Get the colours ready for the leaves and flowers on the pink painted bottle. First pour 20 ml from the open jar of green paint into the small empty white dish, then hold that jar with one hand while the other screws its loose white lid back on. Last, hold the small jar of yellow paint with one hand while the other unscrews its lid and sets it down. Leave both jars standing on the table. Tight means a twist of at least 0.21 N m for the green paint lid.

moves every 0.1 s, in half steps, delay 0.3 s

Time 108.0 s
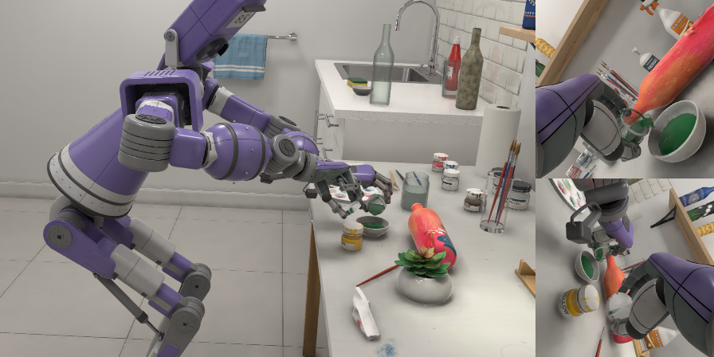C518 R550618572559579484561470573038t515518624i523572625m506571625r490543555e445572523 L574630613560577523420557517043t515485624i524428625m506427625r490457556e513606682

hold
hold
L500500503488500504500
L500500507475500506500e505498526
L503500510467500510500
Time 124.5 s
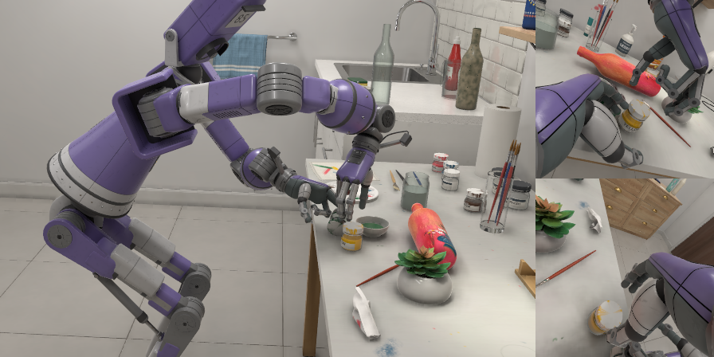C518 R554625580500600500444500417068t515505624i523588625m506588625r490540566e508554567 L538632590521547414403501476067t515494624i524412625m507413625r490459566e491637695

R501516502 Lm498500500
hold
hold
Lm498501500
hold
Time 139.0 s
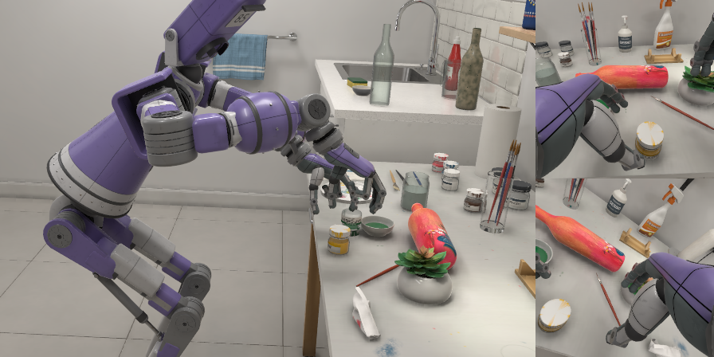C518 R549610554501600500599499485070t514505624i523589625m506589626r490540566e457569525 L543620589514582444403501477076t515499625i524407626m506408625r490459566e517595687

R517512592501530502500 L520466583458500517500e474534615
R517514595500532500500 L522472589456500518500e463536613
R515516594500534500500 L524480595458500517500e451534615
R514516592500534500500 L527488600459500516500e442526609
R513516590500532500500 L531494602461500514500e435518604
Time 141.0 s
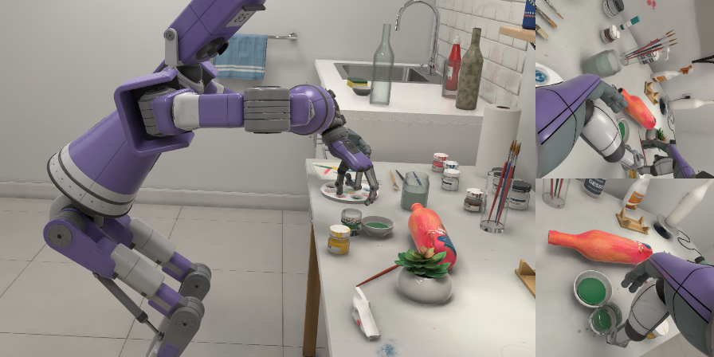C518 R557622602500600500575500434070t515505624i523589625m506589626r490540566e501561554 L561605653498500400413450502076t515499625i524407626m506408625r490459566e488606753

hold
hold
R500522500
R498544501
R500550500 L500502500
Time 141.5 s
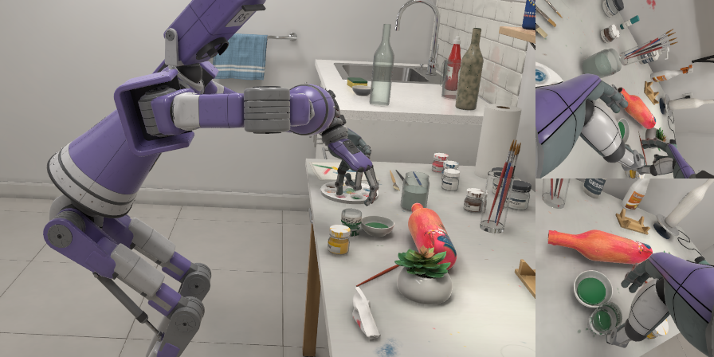C518 R557622602500600500575500434070t515505624i523589625m506589626r490540566e501561554 L561605653498500400413450502076t515499625i524407626m506408625r490459566e488606753

R500546500
R500536500
R498526501502500499500
hold
R500504500
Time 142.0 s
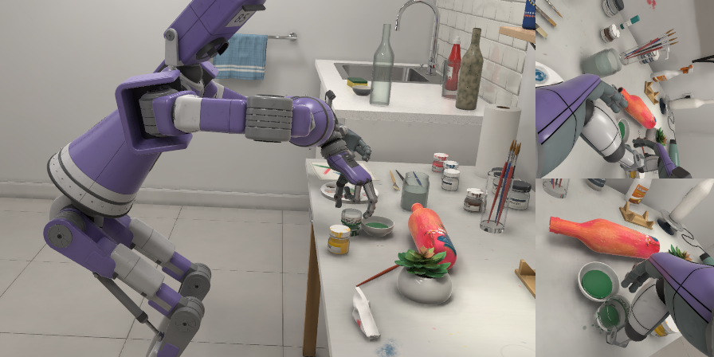C518 R557632602500600500575500434070t515505624i523589625m506589626r490540566e502567554 L561605653498500400413450502076t515499625i524407626m506408625r490459566e488607753

hold
hold
Rt500502500i500496500m500497499
Rt500505500i500494500m500495499
Ri500494501m500495500
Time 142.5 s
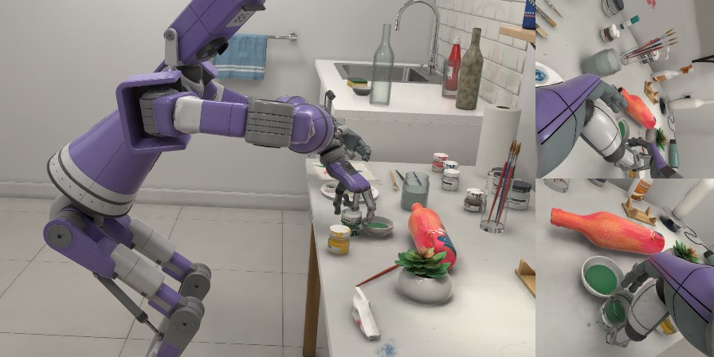C518 R557635602500600501575500434070t515505624i523589625m506589626r490540566e502568554 L561605653498500400413450502076t515499625i524407626m506408625r490459566e488607753

Rt500504500i500494500m500495500
Rt500504500i500495500m500495500
Rt500504500i500495500m500495500
Rt500504500i500495500m500495500
Rt500504500i500495500m500495500
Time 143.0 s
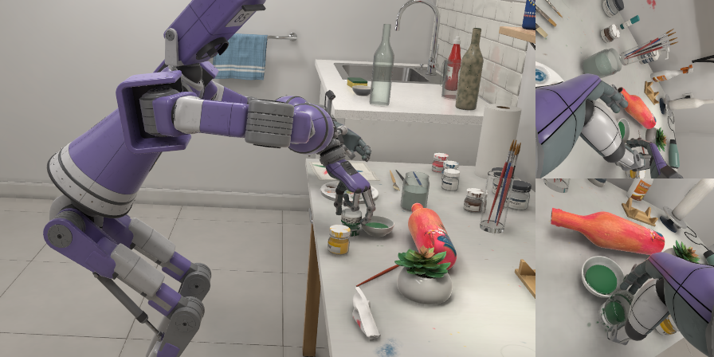C518 R557635602500600501575500434057t515510624i523581625m506583625r490540566e502568554 L561605653498500400413450502076t515499625i524407626m506408625r490459566e488607753

Rt500504500i500495500m500495500
Rt500504500i500495500m500495500
Rt500499500i500501500m500495500
Rt501505499i500498499m500499499r500500499
Rt501515498i500494499m500496499r500500497
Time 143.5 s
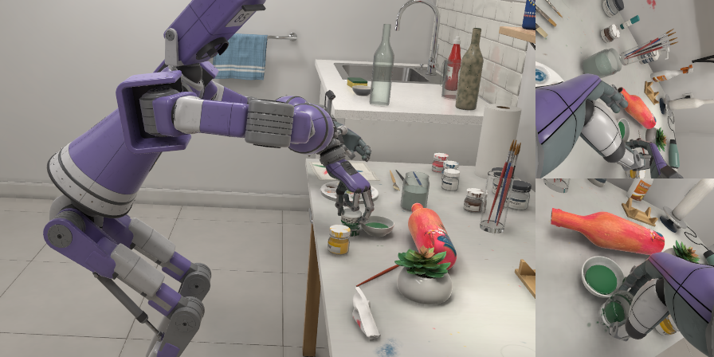C518 R557635602500600501575500434045t515514625i523574625m506575625r490540566e502568554 L561605653498500400413450502076t515499625i524407626m506408625r490459566e488607753

Rt502523496i499490498m500492497
R500496500t501522496i499489498m500491497r500500497
R497480500t501522496i499488498m500488497r500500497
R497460500r500500497
R498442501507500500500t502522496m500489497r500500497
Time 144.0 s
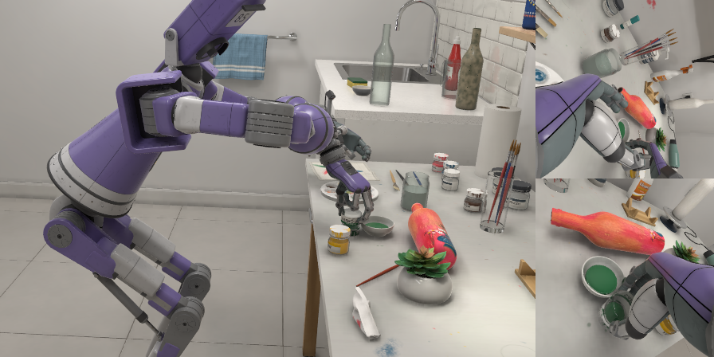C518 R557635602500600501575500434042t515517624i524573625m506575625r490540564e502568554 L561605653498500400413450502076t515499625i524407626m506408625r490459566e488607753

R498434504517500500500r500501497
R501444504528500501500e472482469
R502462506537500500500r500501497e468496464
R503476508540500500500e467508462
R504484509540500500500e469512466
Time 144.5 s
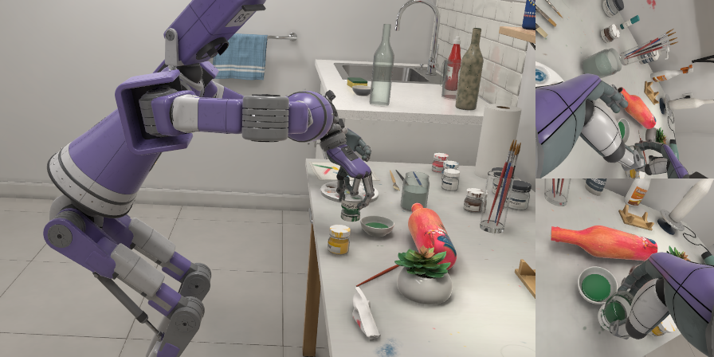C518 R556622603501600509575506434042t514516624i524572625m506574625r490541559e498563549 L561605653498500400413450502076t515499625i524407626m506408625r490459566e488606753

R506484508540500500500r500501499
R506486508540500500500
R506486508539500498500
R506488508540500497500
R504488509542500499500
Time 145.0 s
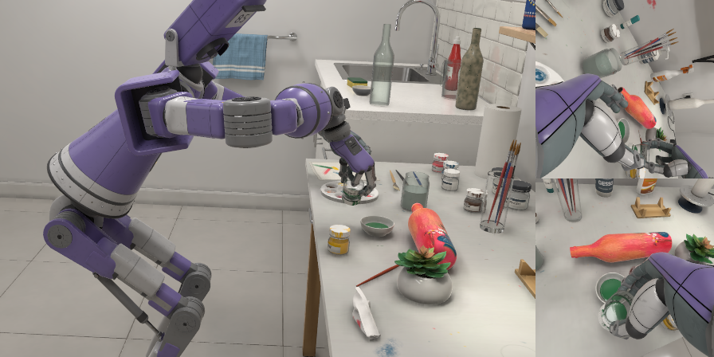C518 R558615606501590544575529441042t514516624i524572625m506574625r490542556e489566541 L561605653498500400414450502076t515499625i524407626m506408625r490459566e488607753

R504488509540500500500
R504488509540500500500
R504490509540500500500t503523495r500501500
R504490512539500498500e482514489
R502492513539500498500
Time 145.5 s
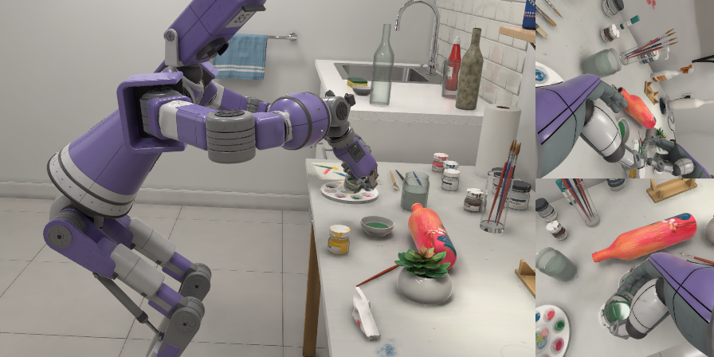C518 R559611610502567574576548455042t514516624i524572625m506574625r490543556e482572535 L561605653498500400413450502076t515499625i524407626m506408625r490459566e488607753

R502494513540500500500
R502494513540500500500
R501494514540500500500
R499494516540500500500
R500496517540500500500
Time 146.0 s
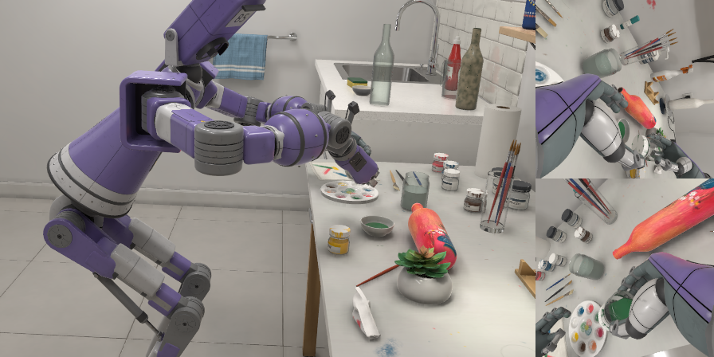C518 R560608614502536593576560475042t515517624i524572625m506574625r490543556e477578533 L561605653498500400413450502076t515499625i524407626m506408625r490459566e488607753

R501498514537500500500
R500498510522500499500
R500498503509500498500
hold
hold
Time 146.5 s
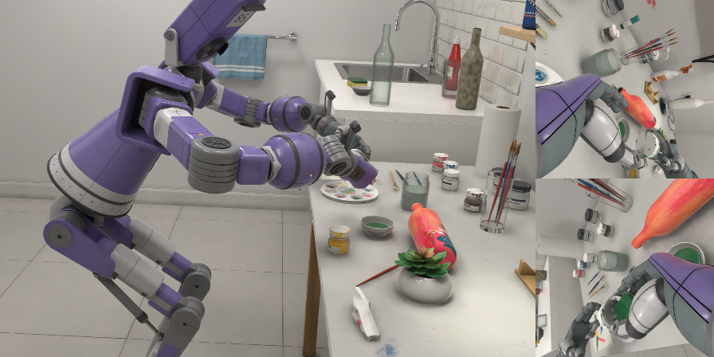C518 R560605619502501600576564498042t515517624i524572625m506574625r490543556e476586532 L561605653498500400413450502076t515499625i524407626m506408625r490459566e488607753

R500502500
hold
hold
hold
Ri498488497
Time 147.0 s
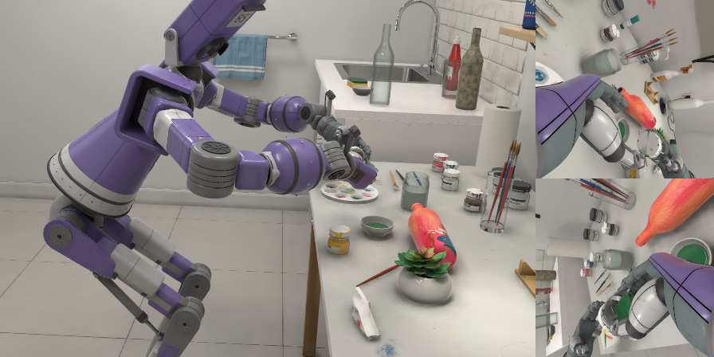C518 R560605619502499600577564499042t515517624i524572625m506574625r490543556e475586532 L561605653498500400413450502076t515499625i524407626m506408625r490459566e488607753

hold
hold
hold
hold
L499498476t500496500i500504500m500504500
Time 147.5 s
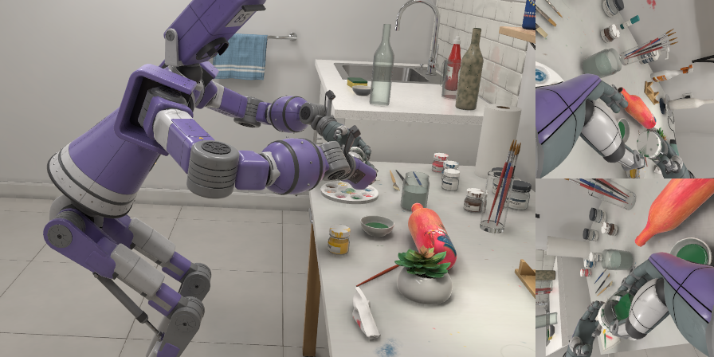C518 R560605619502500600577564499042t515517624i524572625m506574625r490543556e475586532 L561605653498500400413450502076t515499625i524407626m506408625r490459566e488607753

L497498450
L497500437t500497500i500501500m500502500
L498500434t500485500i499507500m500507499r500500498
L498500441t500497500i500501500m500502500r499500500
L499500453t500488499i500507500m500506499r500500498
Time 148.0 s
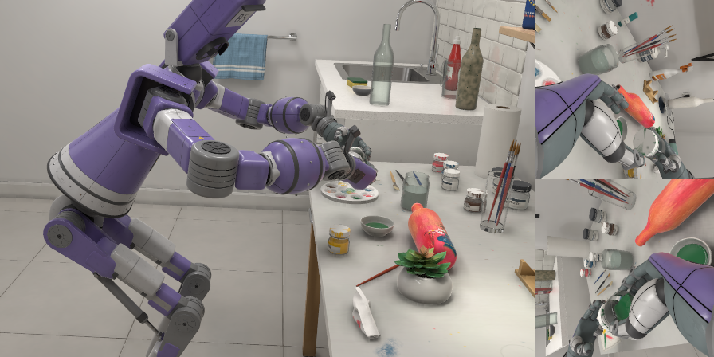C518 R560605619502500600577564499042t515517624i524572625m506574625r490543556e475586532 L561605646497500400413450502070t515496625i524411626m506411625r490459566e492609748

L499500466t500507500i500497500m501497501r500500501
L500500477t500507500m501497500
L500500487
hold
hold
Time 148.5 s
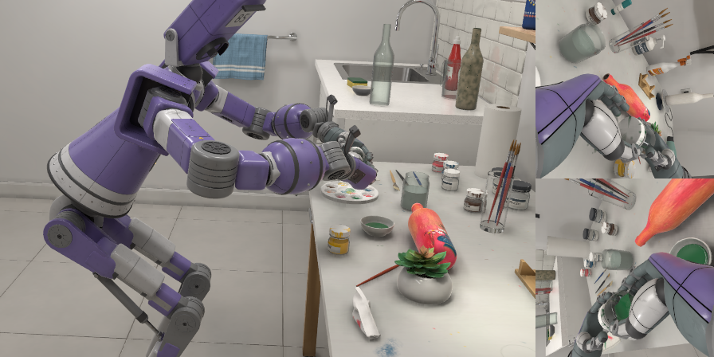C518 R560605619502500600577564499042t515517624i524572625m506574625r490543556e475586532 L560605633497500400413450502060t515489625i523414626m506414625r490460565e497614739

hold
hold
hold
L500500503
hold
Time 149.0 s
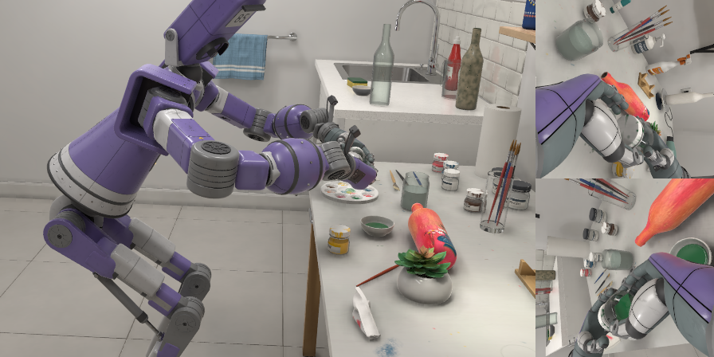C518 R560605619502500600577564499042t515517624i524572625m506574625r490543556e475586532 L560605632498500400413450502068t515494625i523411626m507412625r490459566e497614738

hold
hold
hold
hold
hold
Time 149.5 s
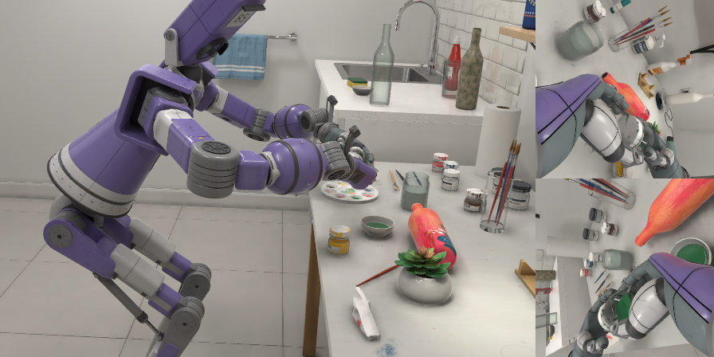C518 R560605619502500600577564499042t515517624i524572625m506574625r490543556e475586532 L560605632498500400413450502068t515494625i523411626m507412625r490459566e497614739

hold
Lt500496500i500504500m500505500
hold
Lt500496500m500505500
Lt500496500i500504500m500505500
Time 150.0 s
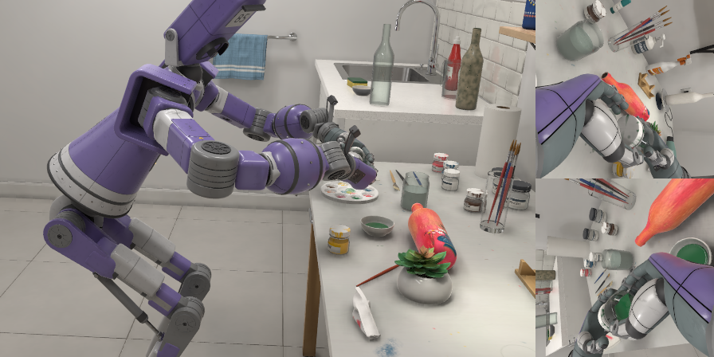C518 R560605619502500600577564499042t515517624i524572625m506574625r490543556e475586532 L560605632498500400413450502068t515494625i523412626m507412625r490459566e497614739

Lt500496500i500504500m500505500
Lt500496500i500504500m500505500
Lt500496500i500504500m500505500
Lt500496500i500505500m500505500
Lt500496500i500505500m500505500
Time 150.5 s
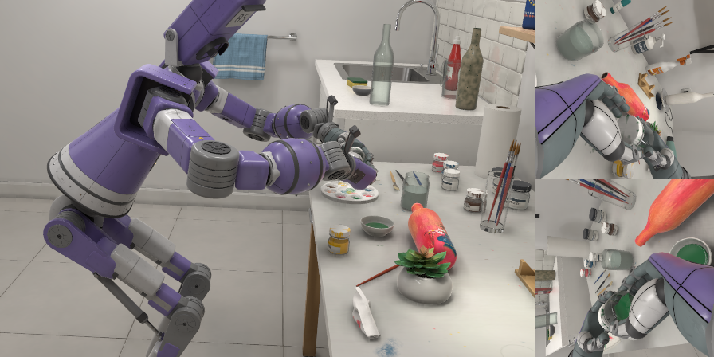C518 R560605619502500600577564499042t515517624i524572625m506574625r490543556e475586532 L560605632498500400413450502053t515488625i523418626m507421625r490459566e497614739

Lt500496500i500506500m500502500
Lt500501500i500506500m500499500
Li500506500
Lt500498500i500501500m500501500
Lt500489499i500505499m500506499r500500499
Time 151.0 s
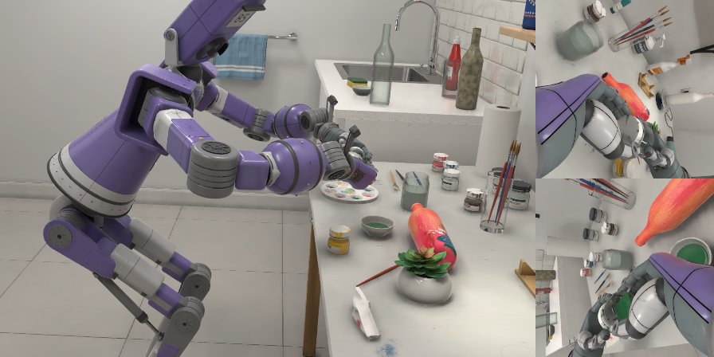C518 R560605619502500600577564499042t515517624i524572625m506574625r490543556e475586532 L560605632498500400413450502043t515484625i523426626m507425626r490459566e497614739

Lt501480497i499509498m499510498r500500497
Lt502476495i499512497m499512497
Lr500500497
Lt502476494i499513497m500513496r500500497
hold
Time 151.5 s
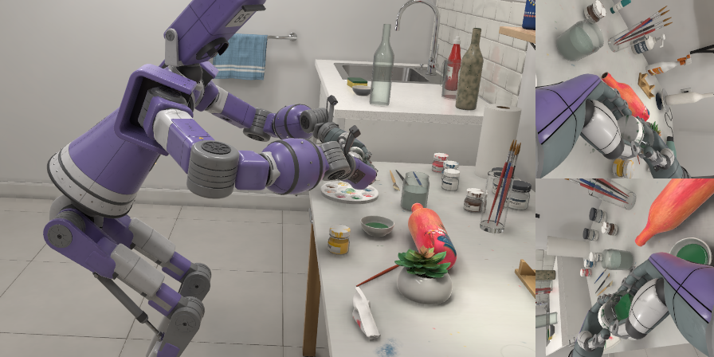C518 R560605619502500600577564499042t515517624i524572625m506574625r490543556e475586532 L560605632498500400413450502040t515482625i524428626m506426625r490459564e497614738

Lr500500497
hold
Lr500499497
hold
hold
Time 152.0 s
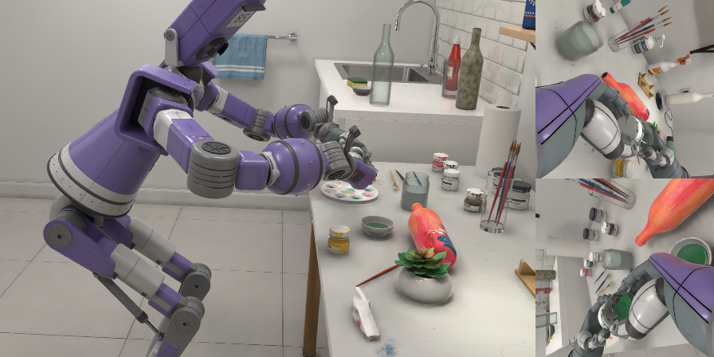C518 R560605619502500600577564499042t515517624i524572625m506574625r490543556e475586532 L560605632498500400413450502039t515482624i524429625m506426625r490459559e497614738

Lr500499499
hold
Rt502515498i499492499m500493499
Rt500503500i500498500m500498500
Rt500499500i500501500m500501500
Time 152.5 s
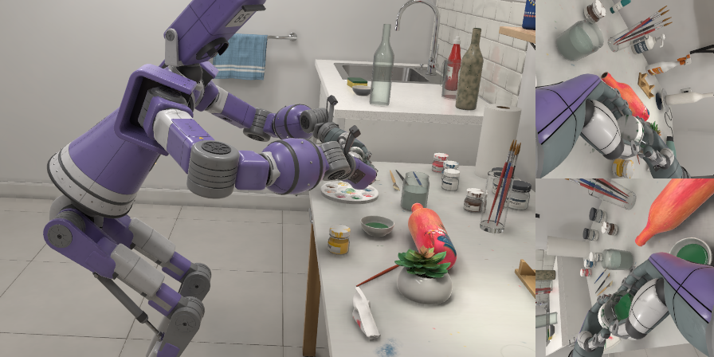C518 R560605619502500600577564499042t515517624i524572625m506574625r490543556e475586532 L560605632498500400413450502039t515482624i524429625m506426625r490458557e497614738

Rt500499500i500501500m500501500
Rt500499500i500502500m500502500
Rt500498500i500502500m500502500
Rt500494500i500508500m500507500r500499502
Rt500490500i500513500m500512500r500499505
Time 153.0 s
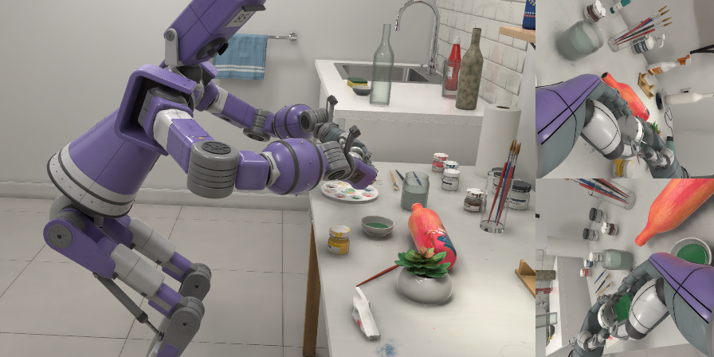C518 R560605619502500600577564499046t515514624i524574626m506576626r490543556e475586532 L560605632498500400413450502039t515482624i524429625m506426625r490458556e497614739

Rt500493500r500499505
Rr500499505
Rr500499505
Rr500498504
R501500494r500499503
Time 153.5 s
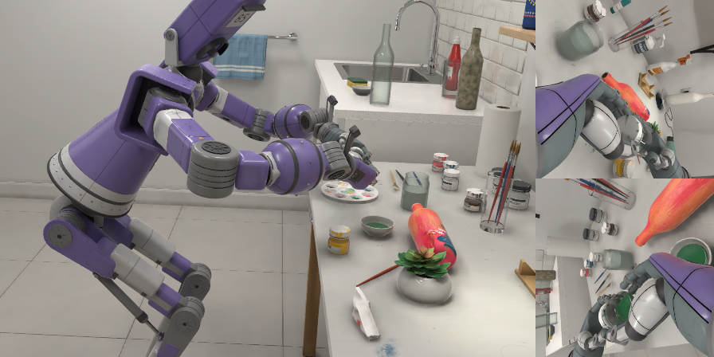C518 R560605619502500600577564499067t515506625i524587626m506588626r490542561e475586532 L560605632498500400413450502039t515482624i524429625m506427625r490458556e497614739

R499500476
R498500454497502502500 L501498502504500499500
R495498436485504506500 L503498508520500500500e515470506
R491496432474504512500 L507498512534500499500e525452506
R489496443466506515500 L509496516539500498500
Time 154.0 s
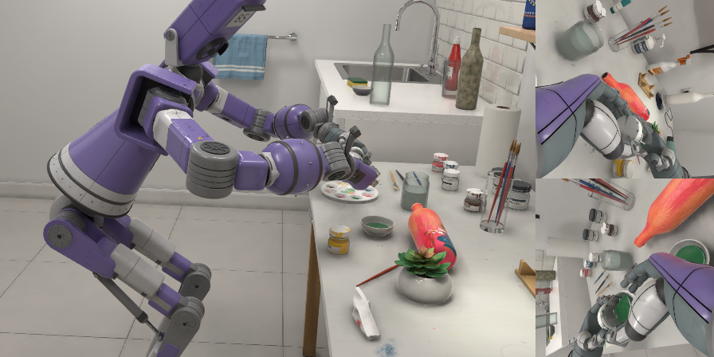C518 R560605615502500600577564498068t515505625i524588626m506589626r490540566e473586531 L560605632498501400413450502039t515482624i524429625m506427625r490458556e497613739

R489496456462506516500 L509498516540500500500
R488496464460506517500 L510498513542502499500
R488496467460508517500 L510500510540502497500
R489498468459508516500 L510504507540504497500
R490498470460508517500e514472505 L511506504539506496500
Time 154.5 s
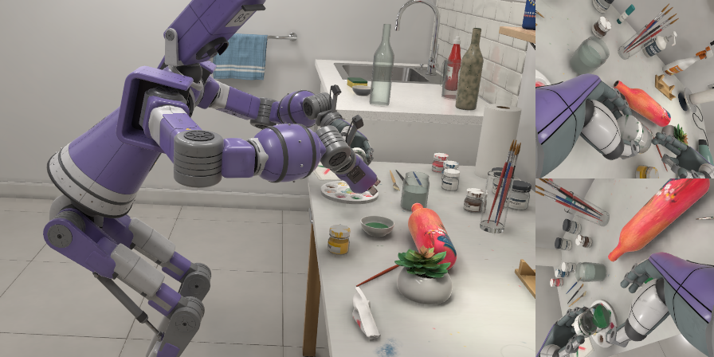C518 R558605600506527596568570476068t515505625i524588626m506589626r490540566e469578529 L562605636498532405413453486039t515482624i524429625m506427625r490458556e504601738

R491498472462510516500 L514508502538508494500
R491500472462510516500 L514510499538508494500
R488502471462512516500 L514514499538510494500e524460469
R488504474462516516500 L513516498538512494500
R489506478462518516500 L515516496538512491500
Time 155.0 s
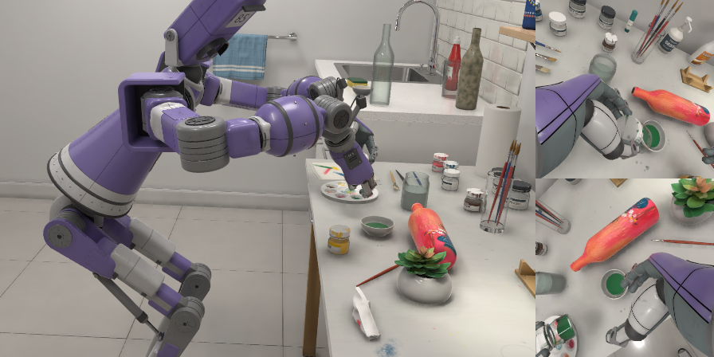C518 R554606591507561579553565446068t515505625i524588626m506589626r490540566e473571530 L566608638495564423410464475039t515482624i524429625m506427625r490458556e512591731

R488510481464518515500 L515516496538510491500
R488512481465520514500 L515518496537510492500
R488512481465524514500 L514518495537512492500
R489514486467524512500 L515518496537512492500
R489516488468524511500e536488525 L515518496538510494500
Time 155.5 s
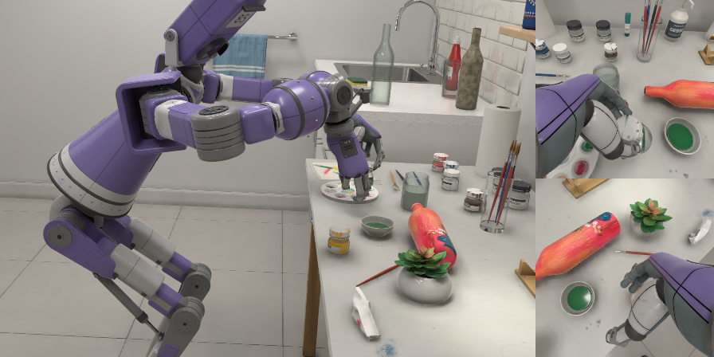C518 R551609583507585553533548419068t515505625i524588626m506589626r490540566e480567534 L569614638494587451405480475039t515482624i524429625m506427625r490458556e517583721

R488518487468526511500e536488528 L514522495537510492500
R489518486466526511500e536478531 L511530494537512492500e504490472
R490520487467526510500e535470536 L510544497532510493500e507498460
R490522487470524510500e533468538 L510552497526508495500e503508468
R493532490476520508500e530480533 L505548496515504496500
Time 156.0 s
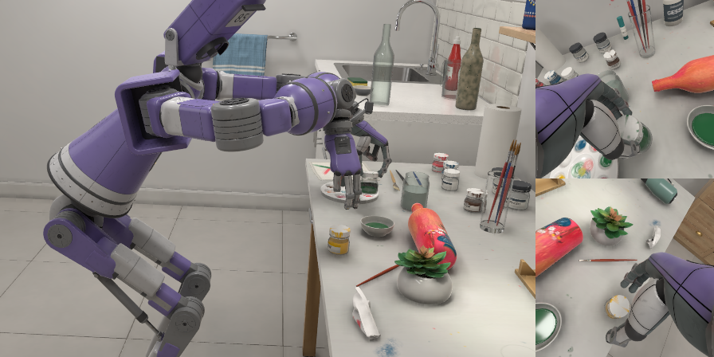C518 R548613578505597523508523403068t515505625i524588626m506589626r490540566e489563542 L573620638497599484402494481039t515482624i524429625m506427625r490458556e520578710

R495538494482514506500e521488524 L500538500
R498524497 L500524500
L500516500
L499506498
hold
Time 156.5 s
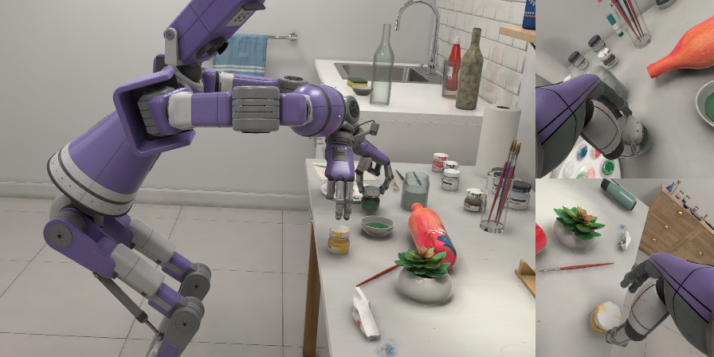C518 R546621574500600500489500401068t515505625i524588626m506589626r490540566e496559549 L575631639500600500401500485039t515482624i524429625m506427625r490458556e520582705

hold
Li497513497r499499499
L500502500
hold
hold
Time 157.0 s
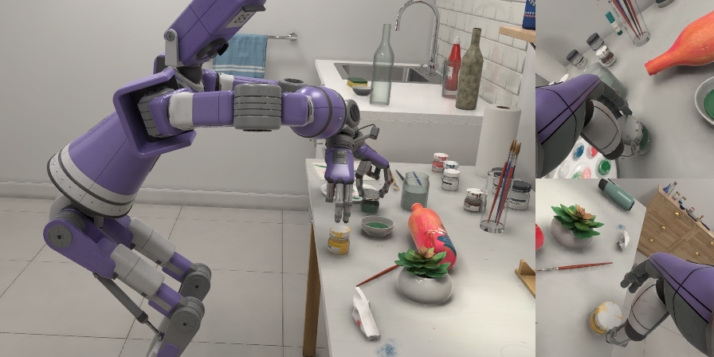C518 R546621574500600500489500401068t515505625i524588626m506589626r490540566e496559549 L575632638500600500401500485039t515482624i524429625m506427625r490458556e520582705

hold
Lt502477495m500512496
Lt501489499i500506499m500506499
Lt500501500i500499500m500500501
Lm500499500
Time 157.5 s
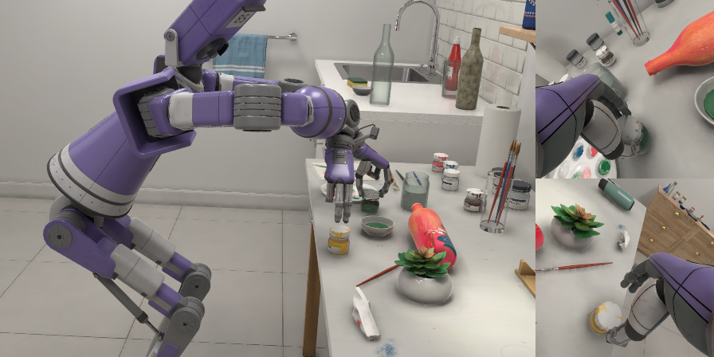C518 R546621574500600500489500401068t515505625i524588626m506589626r490540566e496559549 L575632638500600500401500485039t515482624i523429625m506427625r489457556e520582705

Lt500501500i499498500m500498500
Lt500501500i500498500m500498499
Lt500503500i500497500m500497500
Lt500508500i500490500m500492500r500502504
Lt500512500i501485500m500487500r500501505
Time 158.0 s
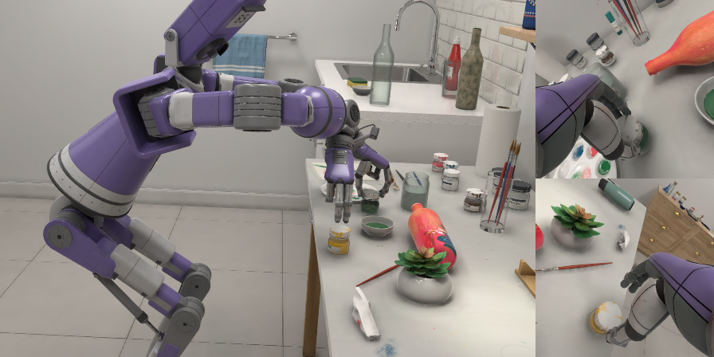C518 R546621574500600500489500401068t515505625i524588626m506589626r490540566e496559549 L575633638500600500401500485044t515484625i523427626m506425626r489457556e520582705

Lt500509500r501501505
Lr501501505
Lt500501500r500501505
Lr500501504
L500488500
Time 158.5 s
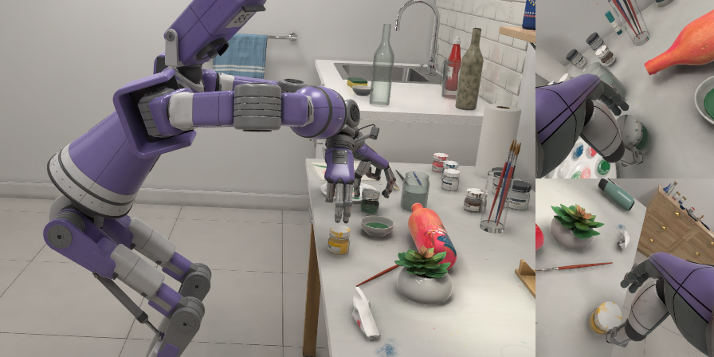C518 R546621574500600500489500401068t515505625i524588626m506589626r490540566e496559549 L575633638500600500401500485069t515495625i524411626m506412625r490458561e520582705

L500468500
L492450499494500499500
L478442494483500498500
L466454488472498493500e494490542
L455476484464496492500
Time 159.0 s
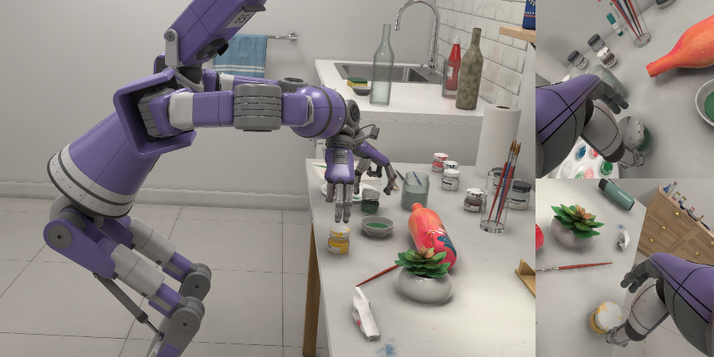C518 R546621574500600500489500401068t515505625i524588626m506589626r490540566e496559549 L575628638500600499401500485070t515496625i524411626m506411625r490460566e520580706

L450492483461496494500
L451500482461498494500
L450502477460498493500
L450504470460498493500
L451510462460498493500
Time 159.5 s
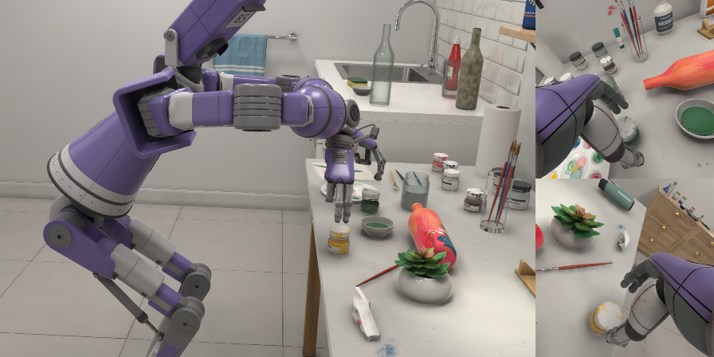C518 R546621574500600500489500401068t515505625i524588626m506589626r490540566e496559549 L564620634506595471402501482070t515496625i524411626m506411625r490460566e518583718

L453514455461496492500e485554504
L452520443460496490500e486560488
L451526429458498491500e484572469
L453532418460498493500e482582456
L457534412460498493500e476584445
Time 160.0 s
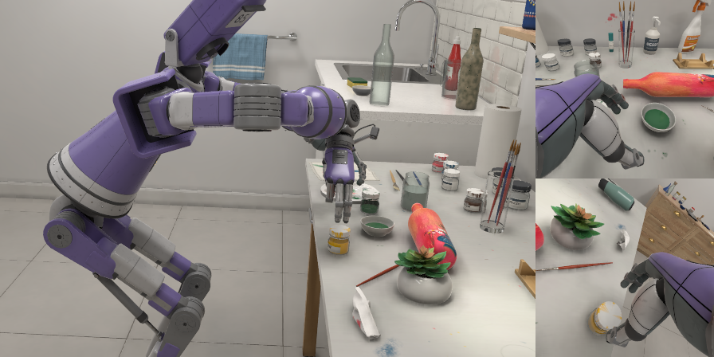C518 R546621574500600500489500401068t515505625i524588626m506589626r490540566e496558549 L551621623514578439402501479070t515496625i524411626m506411625r490460566e514598721

L470536410467498492500e473574435
L487540410475498494500e477558427
L504536419485498496500e485536431
L515530436e491518442
L516518461e497506462
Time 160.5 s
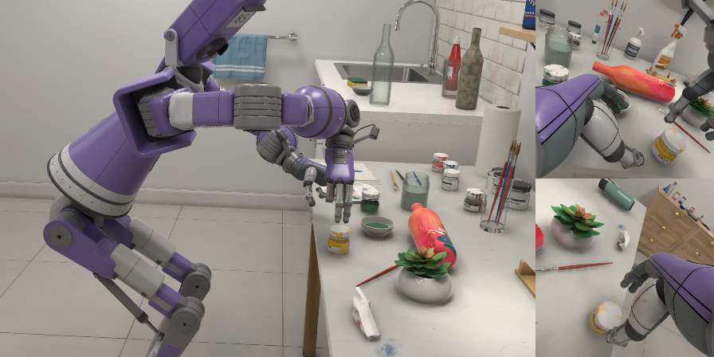C518 R546621574500600500489500401068t515505625i524588626m506589626r490540566e496558549 L541629599520551417403500477070t515496625i524411626m506411625r490460566e508617705

hold
hold
hold
hold
R500520500 L505514484
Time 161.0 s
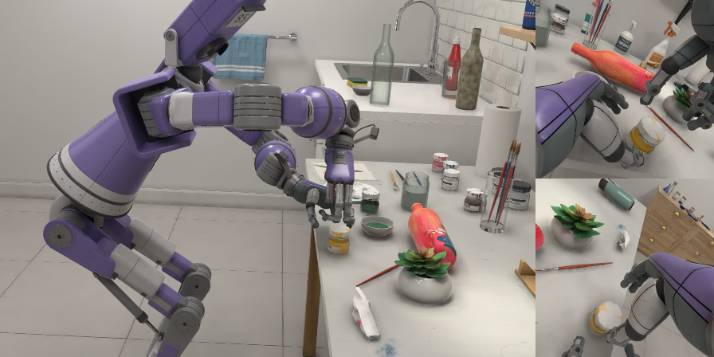C518 R546621574500600500489500401068t515505625i524588626m506589626r490540566e496559549 L543634587521547414403500477070t515496625i524411626m506411625r490460566e507620697

R500540500 L510528467
R500546500 L512532456
R500542500 L511526454e492502456
R500532500 L510518463e497498462
R500522500500502500500 L506508475e498498474
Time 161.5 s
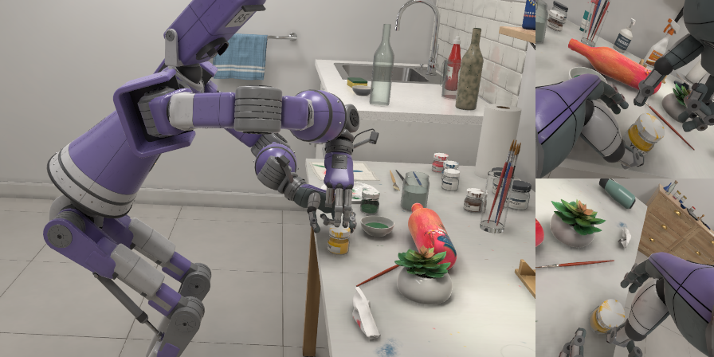C518 R546626574500600500489500401068t515505625i524588626m506589626r490540566e497562549 L544638583521547414403500477070t515496625i524411626m506411625r490460566e505622691

R500512500 L502504486e498500487
Le499500496
L500500500
hold
hold
